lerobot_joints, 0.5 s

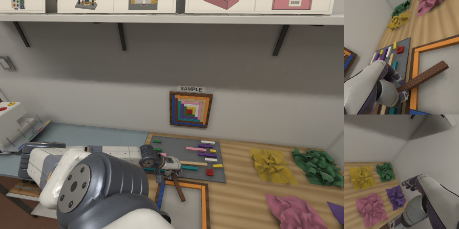R joints 105 10 -74 81 -113 97 -114, 595 35 522, 0 0 -100, 100 0 0, 96, tips 15 -12 123, 21 106 124, 4 106 125, -13 107 122, -28 104 102. L joints -55 54 21 118 49 -29 5, 317 425 63, 4 -2 -100, -99 15 -4, 5, tips 15 -33 124, 15 -61 125, 6 -45 63, -10 -43 56, -22 -42 51. Torso joints 790. Base. Camera 95 75 738, 42 70 -58, 86 -52 0
{"right_j1.pos": 105.0, "right_j2.pos": 9.9, "right_j3.pos": -74.1, "right_j4.pos": 80.9, "right_j5.pos": -113.4, "right_j6.pos": 97.5, "right_j7.pos": -113.6, "right_grip.pos": 100, "right_thumb_x.pos": 14.9, "right_thumb_y.pos": -12.0, "right_thumb_z.pos": 123.1, "right_index_x.pos": 21.1, "right_index_y.pos": 105.6, "right_index_z.pos": 124.2, "right_middle_x.pos": 3.9, "right_middle_y.pos": 106.3, "right_middle_z.pos": 125.3, "right_ring_x.pos": -12.6, "right_ring_y.pos": 106.7, "right_ring_z.pos": 121.6, "right_little_x.pos": -28.2, "right_little_y.pos": 104.4, "right_little_z.pos": 102.2, "left_j1.pos": -55.4, "left_j2.pos": 53.5, "left_j3.pos": 21.4, "left_j4.pos": 118.0, "left_j5.pos": 48.8, "left_j6.pos": -29.0, "left_j7.pos": 5.0, "left_grip.pos": 5, "left_thumb_x.pos": 15.4, "left_thumb_y.pos": -33.3, "left_thumb_z.pos": 123.6, "left_index_x.pos": 15.5, "left_index_y.pos": -61.1, "left_index_z.pos": 125.1, "left_middle_x.pos": 6.4, "left_middle_y.pos": -45.4, "left_middle_z.pos": 62.7, "left_ring_x.pos": -9.9, "left_ring_y.pos": -42.9, "left_ring_z.pos": 55.9, "left_little_x.pos": -21.8, "left_little_y.pos": -41.8, "left_little_z.pos": 50.5, "t1.pos": 790.2, "forward.pos": 0.0, "left.pos": 0.0, "turn_left.pos": 0.0}

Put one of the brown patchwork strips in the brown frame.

{"right_j1.pos": 105.0, "right_j2.pos": 9.9, "right_j3.pos": -74.2, "right_j4.pos": 80.9, "right_j5.pos": -113.5, "right_j6.pos": 97.4, "right_j7.pos": -113.6, "right_grip.pos": 100, "right_thumb_x.pos": 14.9, "right_thumb_y.pos": -12.0, "right_thumb_z.pos": 123.1, "right_index_x.pos": 21.1, "right_index_y.pos": 105.6, "right_index_z.pos": 124.2, "right_middle_x.pos": 3.9, "right_middle_y.pos": 106.3, "right_middle_z.pos": 125.3, "right_ring_x.pos": -12.6, "right_ring_y.pos": 106.7, "right_ring_z.pos": 121.6, "right_little_x.pos": -28.2, "right_little_y.pos": 104.3, "right_little_z.pos": 102.2, "left_j1.pos": -65.6, "left_j2.pos": 58.1, "left_j3.pos": 22.0, "left_j4.pos": 120.0, "left_j5.pos": 76.0, "left_j6.pos": -23.4, "left_j7.pos": -33.6, "left_grip.pos": 0, "left_thumb_x.pos": 16.3, "left_thumb_y.pos": -44.0, "left_thumb_z.pos": 120.1, "left_index_x.pos": 17.6, "left_index_y.pos": -50.6, "left_index_z.pos": 121.1, "left_middle_x.pos": 6.3, "left_middle_y.pos": -45.0, "left_middle_z.pos": 63.1, "left_ring_x.pos": -10.1, "left_ring_y.pos": -43.2, "left_ring_z.pos": 55.8, "left_little_x.pos": -21.5, "left_little_y.pos": -41.8, "left_little_z.pos": 50.4, "t1.pos": 790.6, "forward.pos": 0.0, "left.pos": 0.0, "turn_left.pos": 0.0}
